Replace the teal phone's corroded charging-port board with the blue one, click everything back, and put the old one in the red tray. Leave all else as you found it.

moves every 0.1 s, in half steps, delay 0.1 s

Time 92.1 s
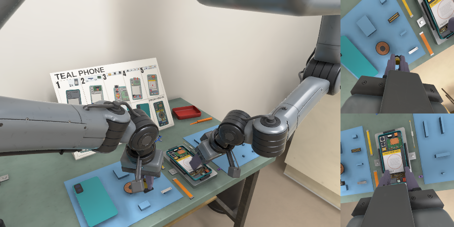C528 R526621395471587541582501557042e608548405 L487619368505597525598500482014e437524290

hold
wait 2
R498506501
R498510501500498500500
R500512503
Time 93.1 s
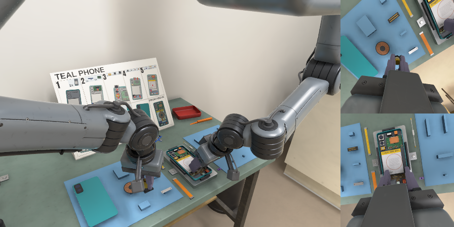C528 R525624395471587541582500558042e608548405 L487619368505597525598500482014e437524290

R502502499
hold
L499500498
hold
hold
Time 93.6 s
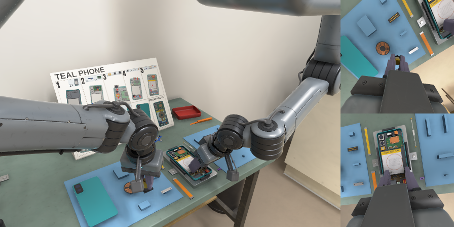C528 R525624395471587541582500558042e608548405 L486619368505597525598500482014e437524290

hold
R502502499500500500494
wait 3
R498502497498500501494 L500500500
hold
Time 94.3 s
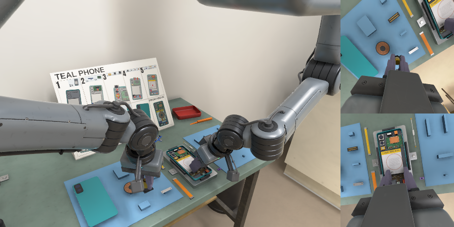C528 R525624395471586541582500558036e608548405 L487619368505597525598500482014e436524290

hold
R500500500500500500494
hold
R500496500
R500488500
R500480500e497500510
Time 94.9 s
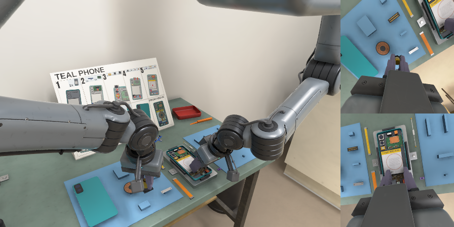C528 R525624395471586541582500558035e608548405 L487619368505597525598500482014e437524290

R500476500e497500507
R500480500e504500495
R502486499e505500489
Re503502493
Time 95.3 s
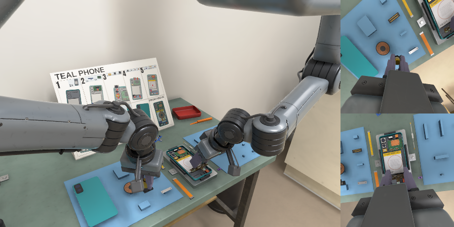C528 R525620395471587541582500558035e608548406 L487619368505597525598500482014e436524290

R498498501
hold
hold
hold
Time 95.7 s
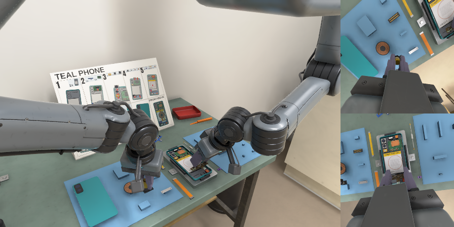C528 R525619395471586541582500558035e608548405 L487619368505597525598500482014e436525290

R513500511e522494499
R526500523e543488501
R548500542
R561500557
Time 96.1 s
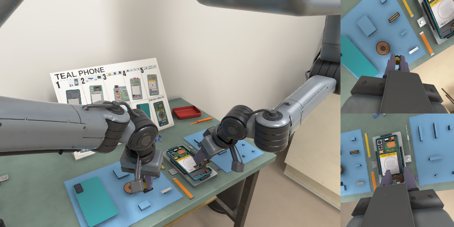C528 R531619400471587541582500558035e616546407 L487619368505597525598500482014e436524290

R568502564
R569508561
R560524553
R546536540e536468536
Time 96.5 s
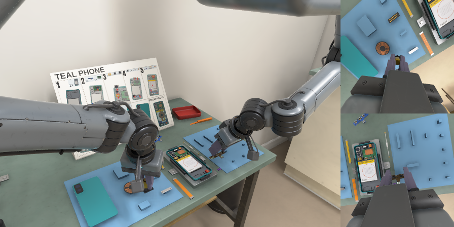C528 R544620412471587541582500558035e628539415 L487619368505597525598500482014e436524290

R528538524
R512532513
R504520502
hold
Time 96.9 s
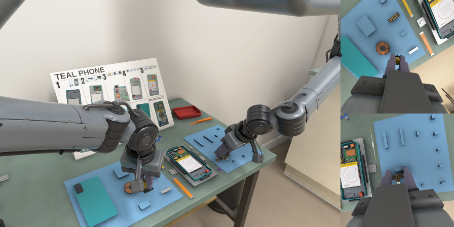C528 R549628417471586541582500558035e633535419 L487619368505597525598500482014e436524290

R499502498
hold
hold
R499502498500500500510
R499502498500500500507
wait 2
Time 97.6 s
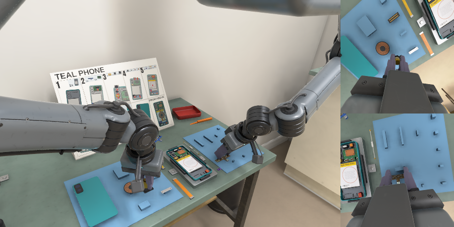C528 R549628417471586541582500558037e632535419 L487619368505597525598500482014e437524290

hold
hold
R500498500
R496488501
R481474508500498500500
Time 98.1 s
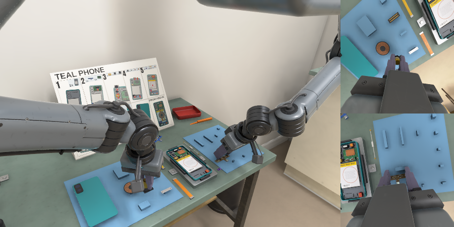C528 R549627417471587541582500558042e633535419 L487619368505597525598500482014e436525290

R457468519500494500500
R435474530500488500500
R416486534500482500500e467508529
R408496537500480500500e459510529
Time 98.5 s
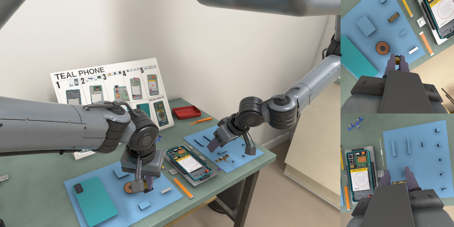C528 R541622421469586540579500562042e630535422 L487619368505597525598500482014e436524290

R408500540500480500500e458512523
R407498538498478501500e456512517
R407500538498478501500
R408500540500480500500
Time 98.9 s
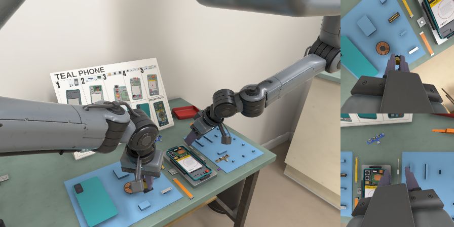C528 R518622430462586534566500575042e617539428 L487619368505597525598500482014e436524290

R407500538500480500500
R408500537498478501500
R413502536498480501500
R426504531500484500500
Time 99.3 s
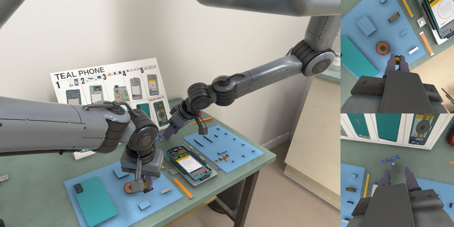C528 R497622439458586527554500584042e603542429 L487619368505597525598500482014e437525290

R448506520500488500500e451502511
R471506511
hold
hold
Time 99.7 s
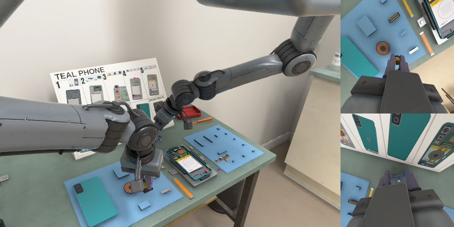C528 R487623443456586524548500588042e596543430 L487619368505597525598500482014e437524290

hold
hold
hold
R500504500
R502510499
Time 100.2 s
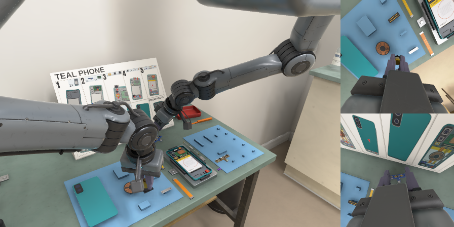C528 R487623443456586524548500588042e596543430 L487619368505597525598500482014e436524290

R503516498499498498500
R504520499
R503518500
R502514499498500501500
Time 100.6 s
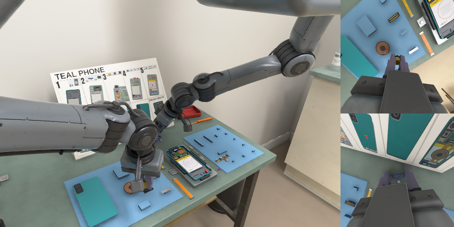C528 R488626442456587523547500588042e595543430 L487619368505597525598500482014e436524290

R502510499
hold
hold
R499500498
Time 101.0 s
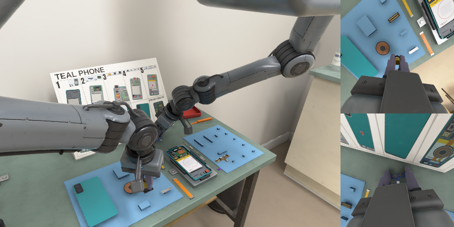C528 R488628442456587523547501588042e595543429 L487619368505597525598500482014e436524290

hold
hold
hold
R500500500500500500494
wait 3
R500500500500500500494
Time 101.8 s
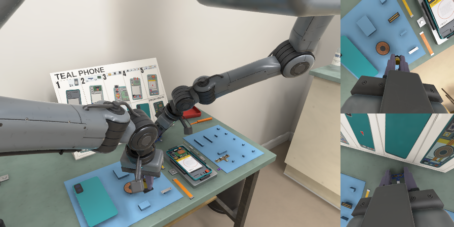C528 R488629442456587523547501588036e595543429 L487619368505597525598500482014e436524290

hold
R500500500500500500494
hold
R500496500
R500492500
R502482499
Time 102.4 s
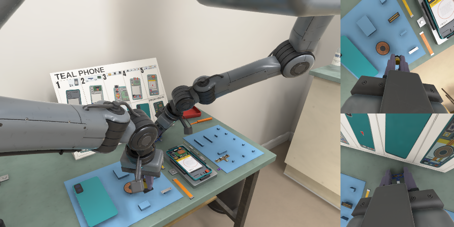C528 R488628442456587523547501588035e595543429 L487619368505597525598500482014e436524290

R505470494
R518462480500504500500
R534462458500510500500
R548474436500516500500
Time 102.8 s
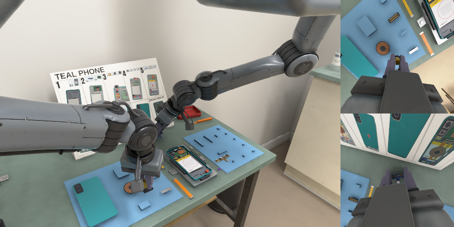C528 R490622440456587523548501588035e599543429 L486619368505597525598500482014e436524290

R558490423500520500500e537496493
R565498419502524499500e526496498
R565500419502526499500e510500497
R565502416500526500500
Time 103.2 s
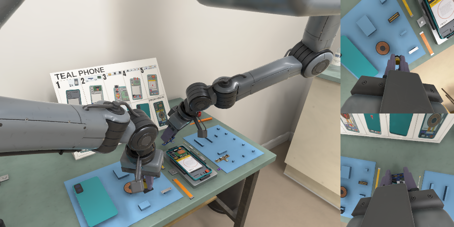C528 R504618422461587530562501578035e608542427 L487619368505597525598500482014e436525290

R565502416500526500500
R566502418502526499500
R565504419502524499500
R552510433502520499500
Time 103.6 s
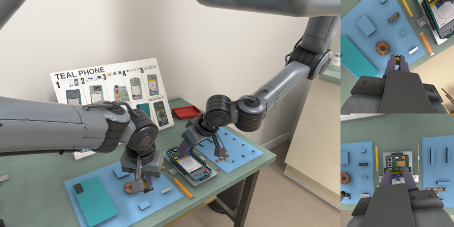C528 R517618406466587536575501566035e605544425 L487619368505597525598500482014e436525290

R536514454502514499500
R518512474
hold
hold
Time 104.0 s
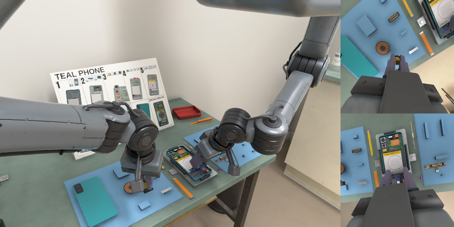C528 R526621395471587540581501558035e601547416 L487619368505597525598500482014e436525290

R498500501
R500500500
hold
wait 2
R500506500500502500500
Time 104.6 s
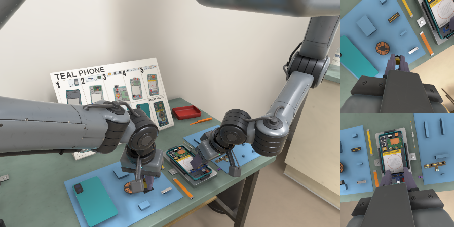C528 R526621395471587540581501558035e601547416 L487619368505597525598500482014e436525290

R500512500e497500502
R499512498
R500512500
R500512500500502500500
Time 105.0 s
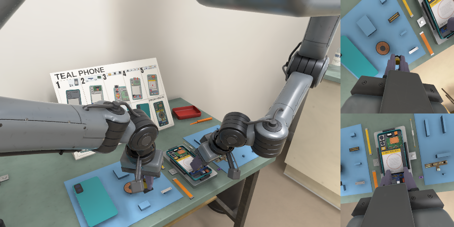C528 R525623395471587541582500558035e601548416 L487619368505597525598500482014e436525290

R500510500
R500508500
R500512500
R500514500
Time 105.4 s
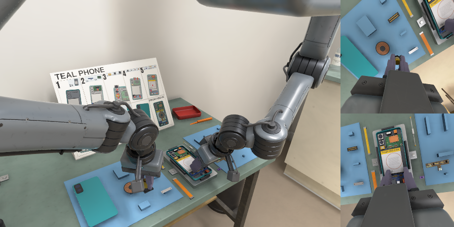C528 R526625395471587541582501557035e601548415 L487619368505597525598500482014e436525290

R498514501
hold
hold
R500508500
R500502500
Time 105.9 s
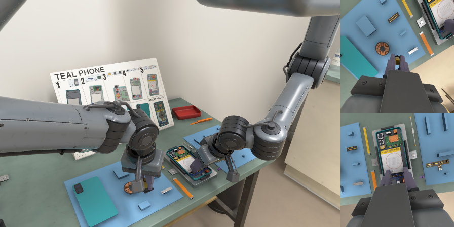C528 R526625395472587541582500557035e601548415 L487619368505597525598500482014e437525290

hold
hold
R500502500498500501510
R500502500498500501504
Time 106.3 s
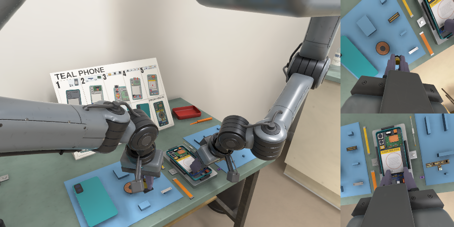C528 R526625395472587541582500557035e601548415 L487619368505597525598500482014e436525290

hold
hold
hold
R501502504
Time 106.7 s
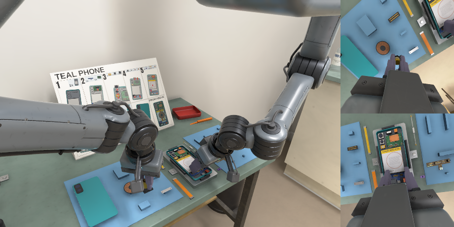C528 R525625394471587540582501557039e601548415 L487619368505597525598500482014e436525290

hold
hold
R501494504
R500482507500498500500
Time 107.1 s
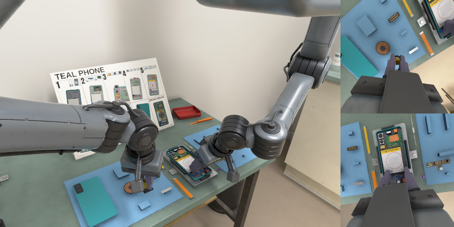C528 R525624395471587540582501557039e601548416 L487619368505597525598500482014e436525290

R497470517500490500500
R494466526500482500500e512482548
R491476536503466500500e532468568
R490488537503450500500
